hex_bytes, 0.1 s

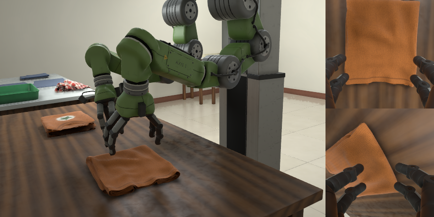R -172 289 917, 18 92 -34, 5 33 94, 50, tips 19 -33 147, 18 33 146, -18 33 146, -18 -33 146. L -91 268 748, -13 96 26, 89 0 46, 110, tips 18 63 146, 18 -63 146, -18 -63 146, -18 63 146. Base. Camera 1156, -1 24 97, 100 5 0

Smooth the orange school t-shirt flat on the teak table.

80D81A80C7FB80774099980080080080080080080080080080080080083A80483280383580F201800800800800800800800800800800800800800800800
